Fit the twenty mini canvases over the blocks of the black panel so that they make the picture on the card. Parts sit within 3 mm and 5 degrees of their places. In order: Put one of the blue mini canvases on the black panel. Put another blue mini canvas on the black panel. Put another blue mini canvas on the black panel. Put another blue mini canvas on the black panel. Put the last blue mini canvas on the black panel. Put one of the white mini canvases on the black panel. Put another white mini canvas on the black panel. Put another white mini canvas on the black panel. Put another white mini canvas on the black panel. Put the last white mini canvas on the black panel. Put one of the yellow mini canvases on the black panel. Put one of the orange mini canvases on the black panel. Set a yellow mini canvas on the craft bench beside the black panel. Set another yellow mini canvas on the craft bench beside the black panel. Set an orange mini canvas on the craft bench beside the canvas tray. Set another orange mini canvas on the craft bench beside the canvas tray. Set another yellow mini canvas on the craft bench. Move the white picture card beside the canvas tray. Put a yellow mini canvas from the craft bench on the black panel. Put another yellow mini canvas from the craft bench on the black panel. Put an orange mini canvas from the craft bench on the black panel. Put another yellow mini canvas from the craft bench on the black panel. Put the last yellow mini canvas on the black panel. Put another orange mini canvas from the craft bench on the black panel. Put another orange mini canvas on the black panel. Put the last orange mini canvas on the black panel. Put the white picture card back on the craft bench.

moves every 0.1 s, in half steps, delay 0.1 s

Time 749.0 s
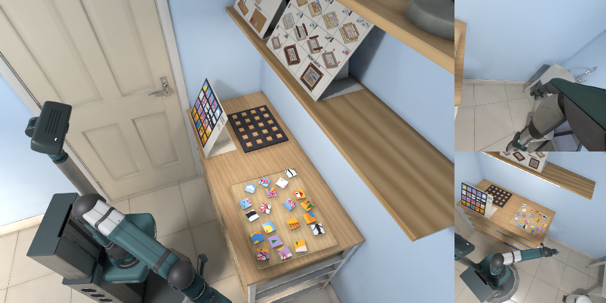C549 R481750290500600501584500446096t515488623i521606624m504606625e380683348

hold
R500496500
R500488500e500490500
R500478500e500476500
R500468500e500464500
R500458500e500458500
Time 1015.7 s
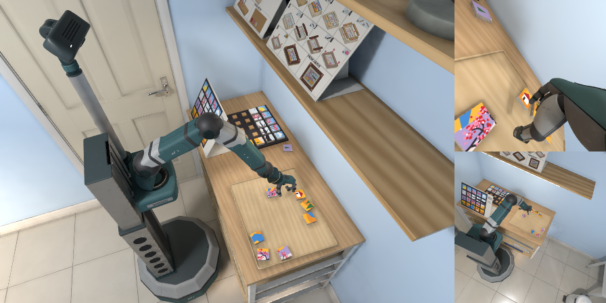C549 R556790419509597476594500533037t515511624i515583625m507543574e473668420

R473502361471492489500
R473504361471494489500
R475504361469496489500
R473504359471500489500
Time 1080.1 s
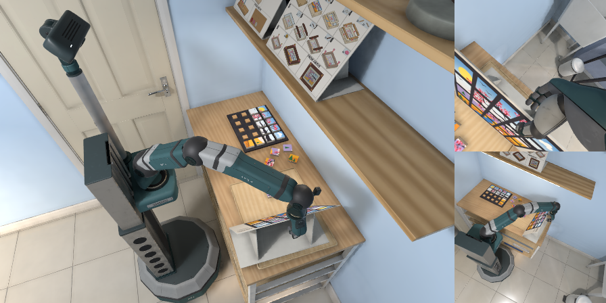C549 R546738360483580558522560423040t515519624i521574626m504574626e465665388

R506458474
R503480488
R500494498
hold
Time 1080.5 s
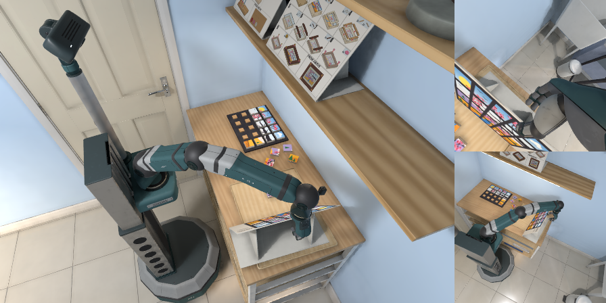C549 R547730355483580558522560423040t515519624i521574626m504574626e466668386

hold
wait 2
Rt500496501i499506501m500495497
Rt499486502i497516502m501482486
Rt500476501i496524500m502471465
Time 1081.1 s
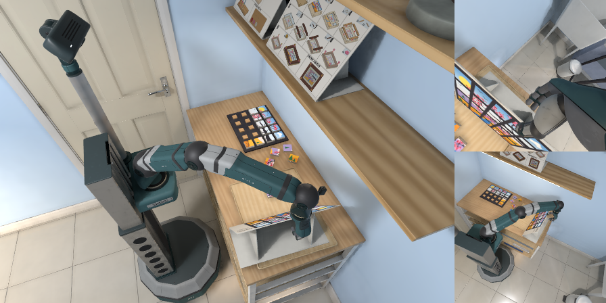C549 R547730355483580558522560423042t515517625i521577626m504571624e466668386

Rt500477499i495522498m502476457
Rt501481497i497516496m502488465
Rt500490497i498508497m501497482
Rm500500493
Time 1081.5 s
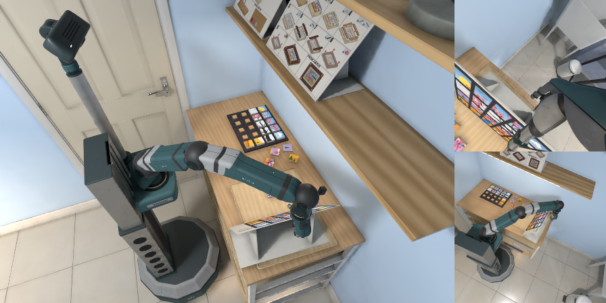C549 R547730355483580558522560423067t515491624i516602625m506544579e466668386

Rm500500497
hold
hold
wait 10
R483488508t500515501i500492500
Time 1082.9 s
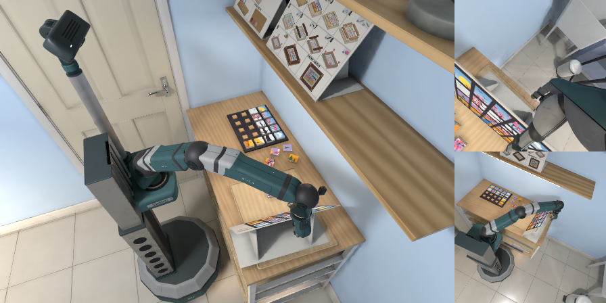C549 R547730355483580558522560423070t515488623i515601625m506544574e466668386

R464476521498500498500t500518501i500489500
R447468551498496496500t500516501
R446474583497488494500t500512500i500490499
R472504608495480489500i500495500
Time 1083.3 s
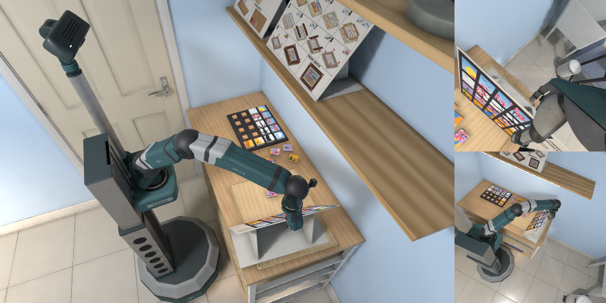C549 R539726362484580557524559423047t515505624i516590625m506544574e460658390

R503534619493474485500i500494500
R525556623494470483500t500504500i500496500
R531560623494470483500t500508500i500491500m500500498
R533562624496470484500t500502500i500497500m500500499
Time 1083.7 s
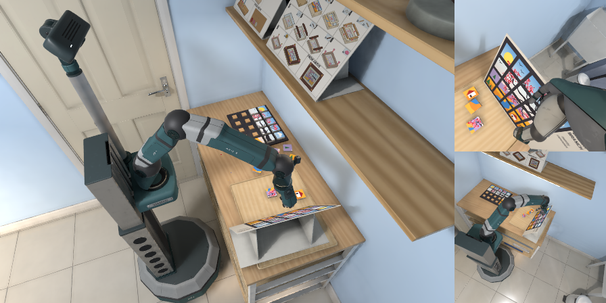C549 R540734386482585550545552427037t515511624i516583625m506544574e452648402

R532562626496470482500t500498500i500501500m500500501
R534564626496470482500m500500501
R532562626498470482500
R532564626498472482500
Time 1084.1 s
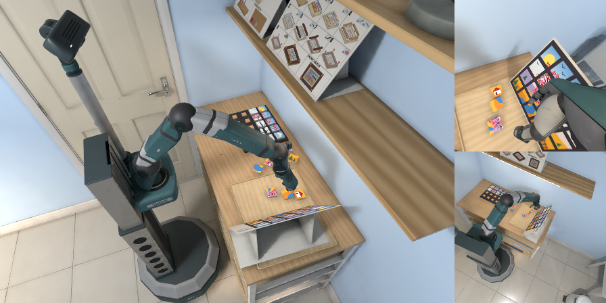C549 R546746411482588544565544438037t515511624i516582625m506544574e454648411

R534564626498472480500
R534564628500472480500
R532564628500474480500
R532564628500474480500
